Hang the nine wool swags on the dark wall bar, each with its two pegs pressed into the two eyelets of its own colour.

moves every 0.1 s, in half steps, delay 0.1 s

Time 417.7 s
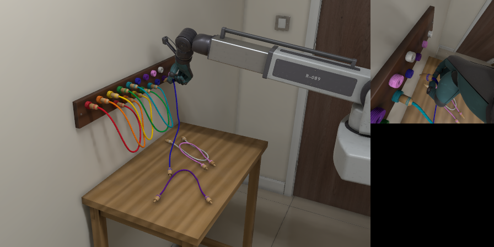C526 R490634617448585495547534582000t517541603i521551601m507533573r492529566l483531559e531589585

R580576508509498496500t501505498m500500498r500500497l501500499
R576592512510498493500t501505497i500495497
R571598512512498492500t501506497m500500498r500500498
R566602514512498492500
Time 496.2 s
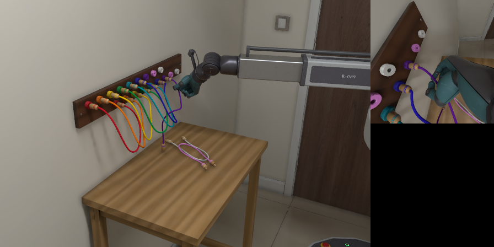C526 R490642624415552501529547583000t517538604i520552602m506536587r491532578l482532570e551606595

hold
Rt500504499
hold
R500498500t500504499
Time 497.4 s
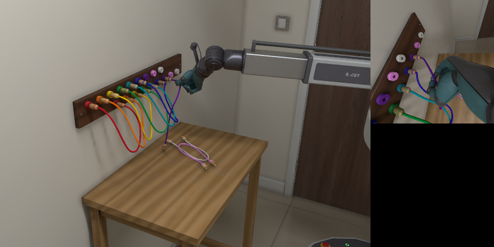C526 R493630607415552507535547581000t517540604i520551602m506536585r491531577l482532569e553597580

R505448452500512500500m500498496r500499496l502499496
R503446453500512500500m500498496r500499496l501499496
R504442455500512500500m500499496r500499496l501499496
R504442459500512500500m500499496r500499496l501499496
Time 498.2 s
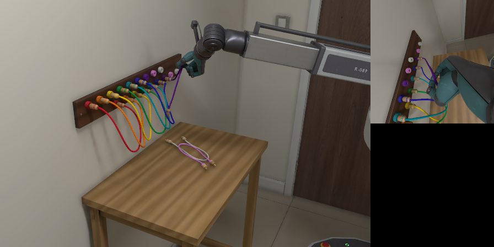C526 R495606588417552521548546574000t517540604i520550602m507532575r492529569l484530559e549577558

R499446487m500500497r500500496
R499456494500502500500m500500497l500501499
R500476500500502500500m500501498r500500497
Rm500501498r500500497
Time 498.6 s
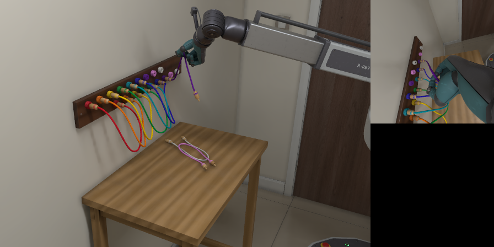C526 R495596585418553524551546573000t517540604i520550602m507532571r492529565l483531557e547567554

hold
hold
hold
hold
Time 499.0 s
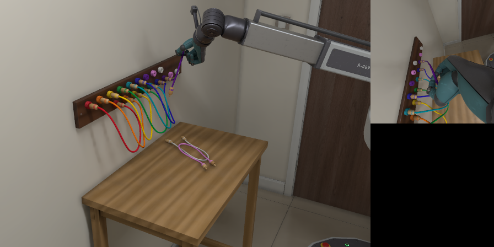C526 R495595585418552524551546573000t517540604i520550602m507533570r492528564l483531556e547566554

hold
hold
hold
hold
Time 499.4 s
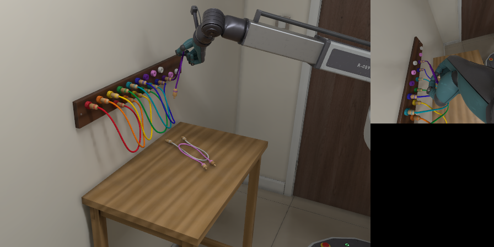C526 R495595585418552524551546573000t517540604i520550602m507533570r492528564l483531556e547566554

hold
hold
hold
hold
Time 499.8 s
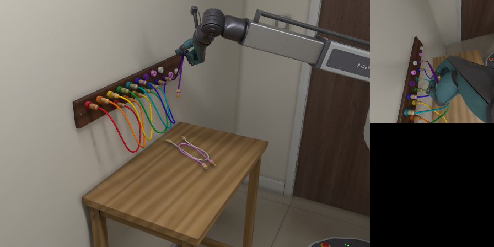C526 R495595585418552524551546573000t517540604i520550602m507533570r492528564l483531556e547566554

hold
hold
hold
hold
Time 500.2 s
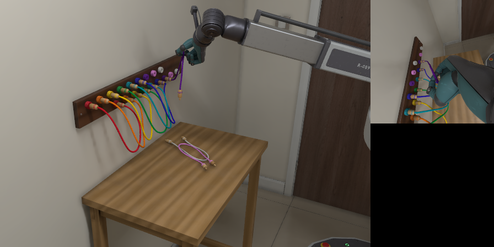C526 R495595585418552524551546573000t517540604i520550602m507533570r492528564l483531556e547566554

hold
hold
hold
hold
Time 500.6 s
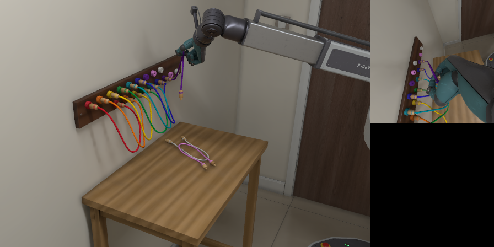C526 R495595585418552524551546573000t517540604i520550602m507533570r492528564l483531556e547566554

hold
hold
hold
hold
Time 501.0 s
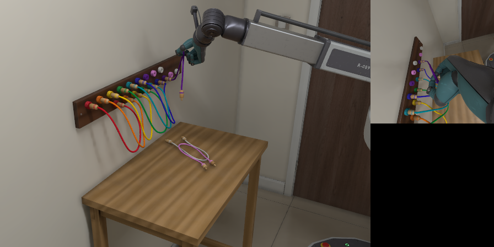C526 R495595585418552524551546573000t517540604i520550602m507533570r492528564l483531556e547566554

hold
R522500505
R548504509
R569512513500498496500
R579522515501496493500
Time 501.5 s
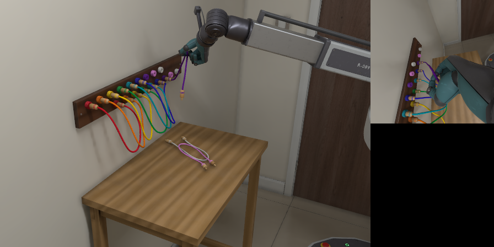C526 R500596586418552524551546573000t517540604i520550602m507533570r492528564l483531556e552567555

R582532518500496491500
R582538518500496489500
R579542515500496489500
R575546510500496489500
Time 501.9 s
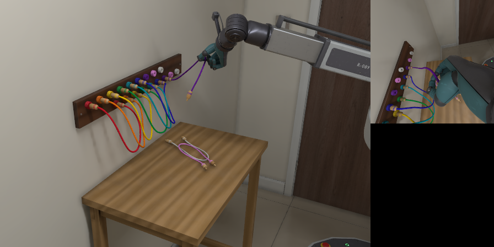C526 R519603589421557521551543575000t517540604i520550602m507533570r492528564l483531556e571574559

R569554502501496487500
R563562494501496487500
R547570488501494487500
R529578487501494487500
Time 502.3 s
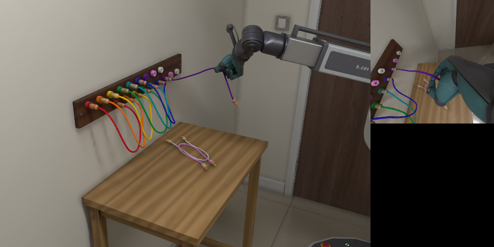C526 R532614589425563519552538576000t517540604i520550602m507533570r492528564l483531556e581580559

R515586489501494487500
R510590493501494487500
R509590496501494487500
R507588497500494485500
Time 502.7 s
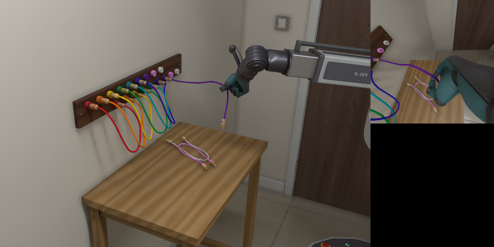C526 R536631586430569517551533579000t517540604i520550602m507533570r492528564l483531556e584594557

R505588498500494485500
R504590498501494487500
R502590499501496487500
R502590499501496487500
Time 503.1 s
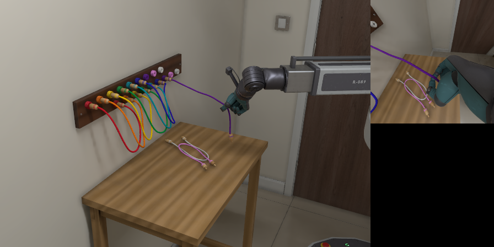C526 R538651585436575515551527582000t518540604i520550602m507533570r492528564l483531556e583608557

R498588505501494488500
R494586511500494489500
R485582526500496489500
R478576538500496489500
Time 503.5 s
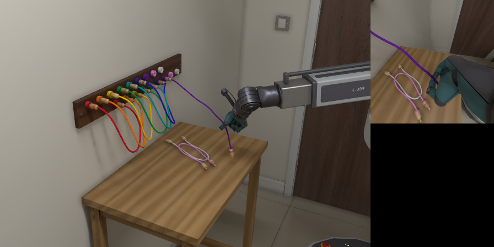C526 R538670585442580513550522584000t518540604i520550602m507533570r492528564l483531556e580623557

R471566544500496491500
R469554543501496493500
R470540540500498496500
R476528530t501506496
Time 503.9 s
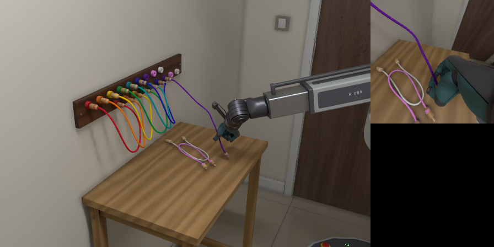C526 R532684593447584512549518585000t518540604i520550602m507533570r492528564l483531556e573634564

R486514517t500501499i500501499m500500503r500501502l501500503
R494504507t499491501i498514503m500502510r500500503l500500506
Rt499484501i497522504m500502510r499501509l500501510
Rt499484501i497520503
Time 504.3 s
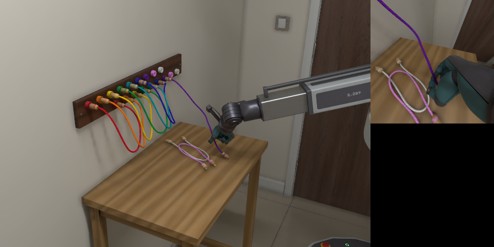C526 R529688597448584512549518585000t517538604i520554602m507533574r492529567l483531558e569637567

Rt499489501m500501503l500501505
Rt500496499m500501503r500501503
Rm499502506r500501503l500500502
R501498502t501499499i500501500l500500502
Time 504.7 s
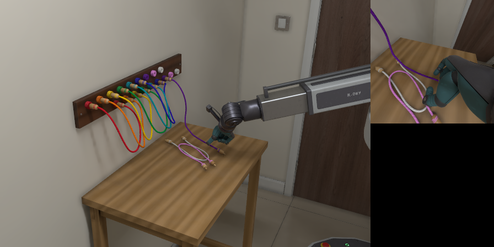C526 R529688597448584512549518585017t516523605i517573605m507535581r491530575l483532566e569637567

R507490501t500498501i500502500r500501502l500501502
R513480501m500500502l500501504
R519466498
R524458496t500502499i500498500
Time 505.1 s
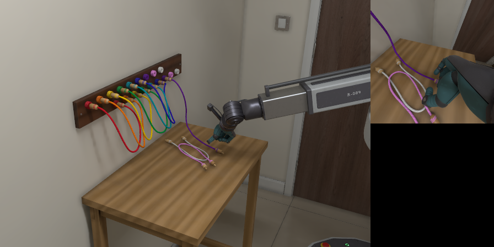C526 R530686597448584512549518585020t517521605i517575605m506536586r491531578l482532568e570635567

R531450495t500505499i500495500
R533446496
R523464497t500500499i500499500
Rt500502499i500498499m500500498r500499498l500500499
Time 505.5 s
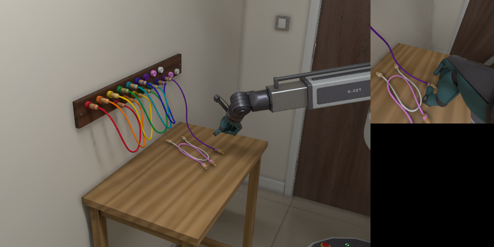C526 R536676596448584512549518585014t517525604i517572605m506536587r491531579l482532570e577627566

Rt500499500i500499500m500501500r500500499l500500501
Rt501500500i500500501l500500501
Rt501501500i501497500m500499500r500500499l500500501
R500500504t500501500i500499500m500500501r500500499
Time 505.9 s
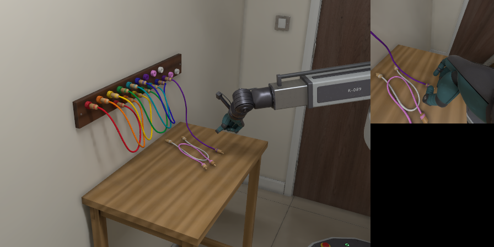C526 R537674595448584512549518585014t517525604i517571605m506537586r491531578l482532570e578625565

Rt500502500i500498499m500499500
R500500504t500501500m500501501
hold
hold
hold
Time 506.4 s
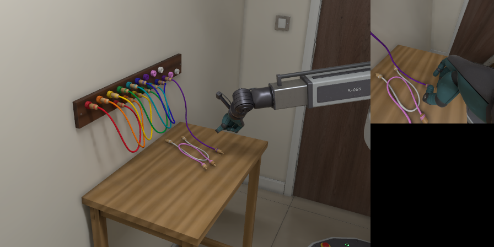C526 R537674596448584512549518585011t517527604i517569605m506536587r491532578l482532570e578625565

B504499500
B515497500
B529494500
R494504507499500498500 B543490500
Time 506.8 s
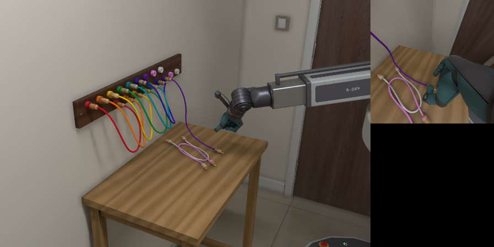C526 R533674599447584512549518585011t517527604i517569605m506537587r491532578l482532570e573626569

B552488500
B555488500
R500500500 B551489500
B542490500
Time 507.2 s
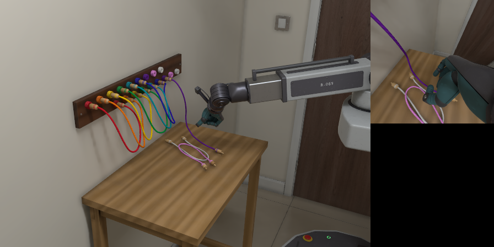C526 R516674611448585512549518585011t517527604i517569605m506537587r491532578l482532570e559625579

B529493499
B514497499
hold
hold
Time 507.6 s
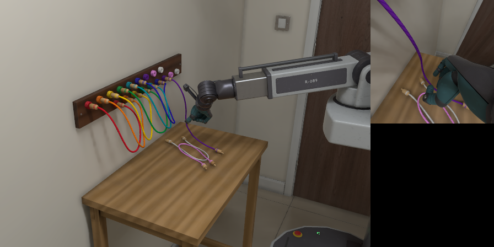C526 R508675618448585512549518585011t517527604i517569605m506537587r491532578l482532570e548625587

hold
hold
R511504500498478496500
R523506497499454494500
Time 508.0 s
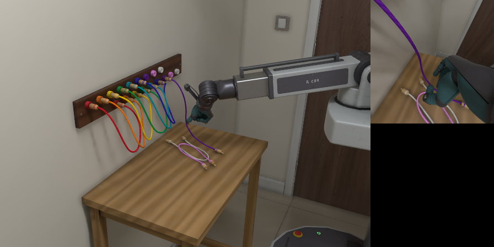C526 R508674617448585511548518586011t517527604i517569605m506537587r491532578l482532570e548625587

R530506498499442494500
R527506497499440494500
R523506497499440494500
R521506497500442491500
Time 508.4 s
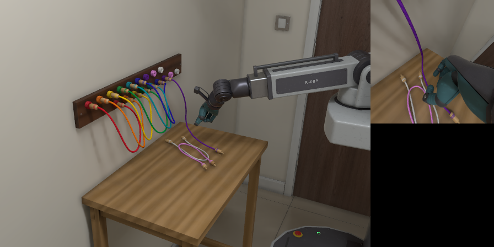C526 R515676615453588488505516599011t517526604i517569605m506537587r491532578l482532570e565625593

R519506498500444485500
R519506498499446478500
R517506499498446475500
R517506499495442478500
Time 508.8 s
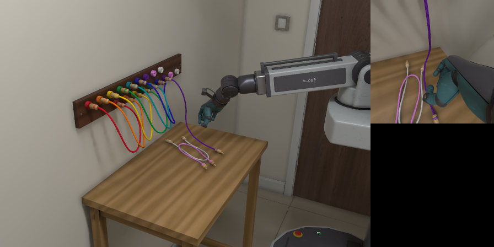C526 R519677614470592474472518594011t517526604i517569605m506537587r491532578l482532570e569624599

R515508500493438484500
R515508500492434488500
R514508498493432494500
R514506498494432501500
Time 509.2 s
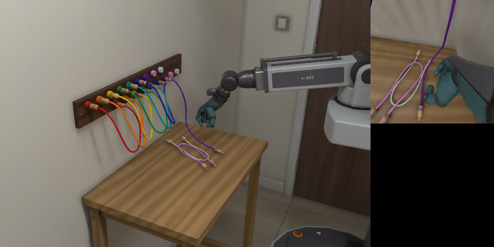C526 R524679612498592462432527568011t517526604i517569605m506537587r491532578l482532570e571623611

R516508497496432506500
R514508498498434510500
R514508498501438513500
R514508496504440514500
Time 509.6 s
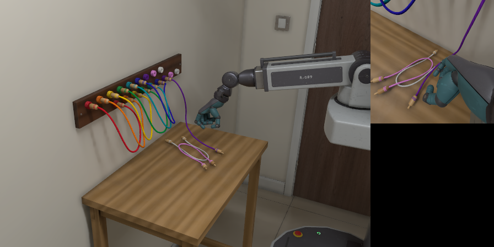C526 R527680611509592462409523534011t517526604i517569605m506537587r491532578l482532570e573625617

R515508495507442515500
R515510495508444514500
R516510497508444512500
R514510496508442507500
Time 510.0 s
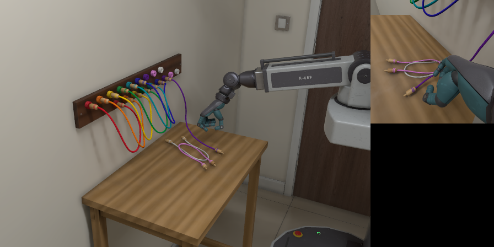C526 R530682610514595472401513495011t517526604i517569605m506537587r491532578l482532570e574627622

R514510496506440504500
R515512495505440502500
R517512494503440503500
R516514493504440505500
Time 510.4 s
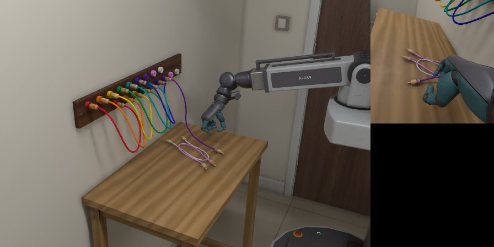C526 R534685609520597485414510450011t517526604i517569605m506537587r491532578l482532570e570630626

R516516493504440505500
R516518493502442505500
R517524494502450504500
R516528493502462504500
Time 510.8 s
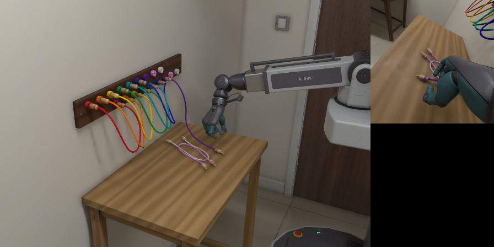C526 R537688608520598495438509422011t517526604i517569605m506537587r491532578l482532570e566632627

R511518495501478502500
hold
hold
hold
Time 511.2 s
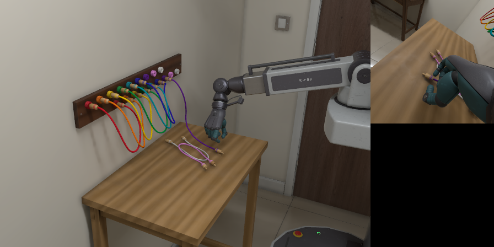C526 R539691607519598499449509414011t517526604i517569605m506537587r491532578l482532570e564635626

hold
hold
R498502501
hold
R500500500
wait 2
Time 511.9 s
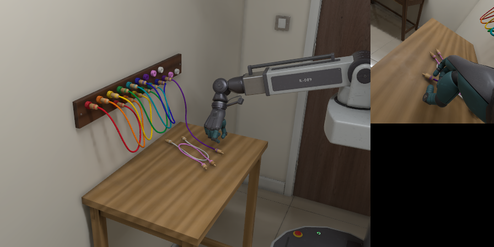C526 R539692607519598499449509415011t517526604i517569605m506537587r491532578l482532570e564635626

R490510487515502500500t500501500i500499500
R481522473532506499500m500500499
R480534470540506497500t500504499i500496499m500499497r500499497l501500498
R484540479539506498500t501500500i500500501m500499500r500500499l500500501
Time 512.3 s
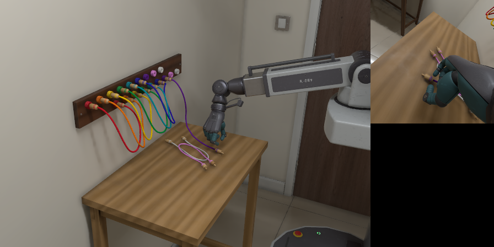C526 R538694604520598509447518417010t517527604i518569605m506537587r491532578l482532570e563635619

R491538489524504500500t500503499i500497499m500499499l501500500
R496532495t500499501i500499501m500501502r500500501l500500502
R498520501t500503501i501496500m500501501
R501510502t500503501i501496500
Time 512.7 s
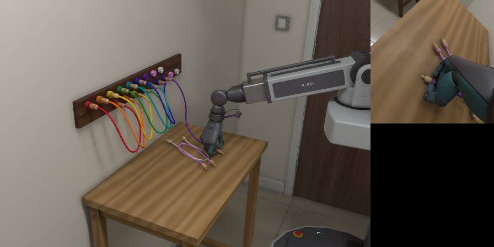C526 R535701602521594526445534424006t517529603i518566605m506536586r492531578l482532570e561638609

Rt500504500i500497501
R501506502t500503500i500497501l500501500
Rt500499499i499501501
Rt500501498i500499500m500499499r500500498
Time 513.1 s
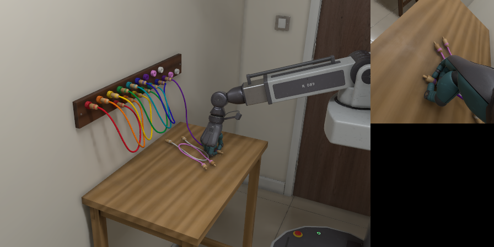C526 R535703601521594526445533424001t517532604i519559603m506536587r492531578l482532570e561640608

Rt501505497i501497499m500498496r500499496l501499496
Rt501508497i501495498r500499496l502499496
Rm500498496r500499496
Rt500507497i501493497m500498496r500499496l502500496
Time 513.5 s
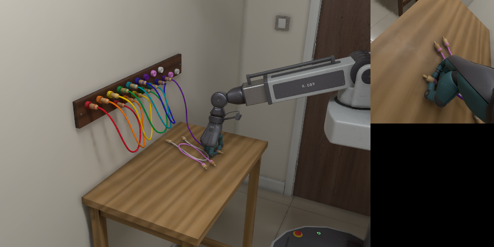C526 R535703601521594526445533424000t518534603i519559602m506535584r492531575l482532567e561640609

Rm500498496r500499496
Rm500499496r500499496l501499496
R499504503m500499496r500499496l500499496
R499500503t501509495i502490495m500499496r500499496
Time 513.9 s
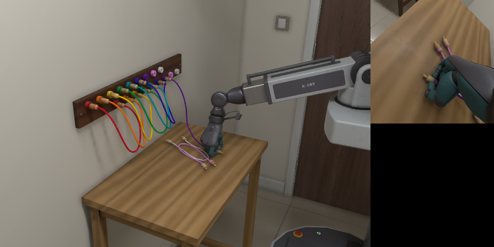C526 R535703601521594526445533423000t518535604i519559603m507533579r492530572l483531563e561639609

R498484501499506498500t502518489i504482488m500500496r500499496
R496466502499516498500t504526480i506475478r500500496l501501499
R495460502497534497500t504527479m500500497l501501499
R495466502496552495500t504529476i507475477m500500497r500500497l501500498
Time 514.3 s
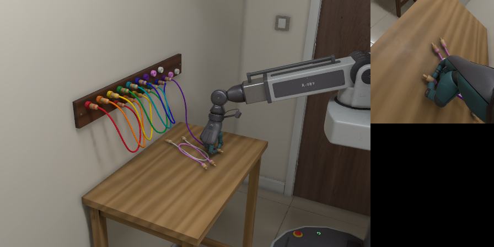C526 R535699601523594525441534426000t518535605i519558603m507532574r492529568l483531559e561637608

R494470501496560495500m500500497r500500497
R493468499494562496500r500500497l500500499
R491464500492562497500
R490460498492562497500
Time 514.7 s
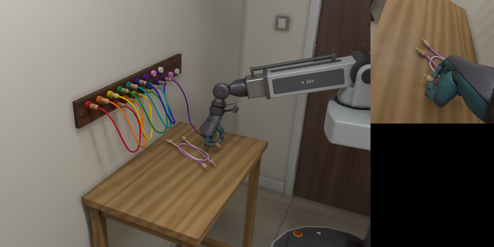C526 R534692600533594510418534454000t519536605i519558603m507532571r492529565l483531557e563631608

R488458497495562498500
R486458498495562498500
R485458496493562499500
R483454497492562501500
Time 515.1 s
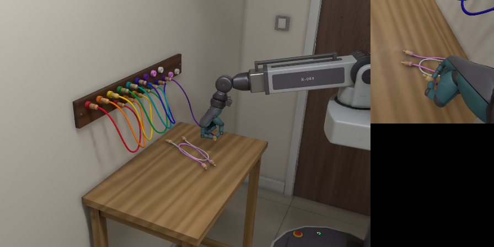C526 R532684599535593489406534493000t519536605i519558603m507532571r492529564l483531556e565624607

R480454496493562503500
R480452494493562503500
R478452495493562503500
R476450495493562503500
